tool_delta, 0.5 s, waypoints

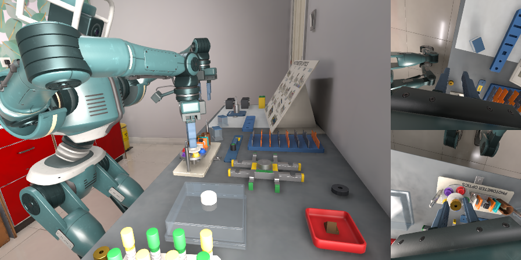R -27 210 592, 0 100 0, -13 0 99, 33. L 27 143 954, 0 100 0, 95 1 -30, 30. Base. Camera 290, -2 29 96, 100 8 0

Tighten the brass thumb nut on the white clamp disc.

R500500500500500376500 L500500500 B500500500
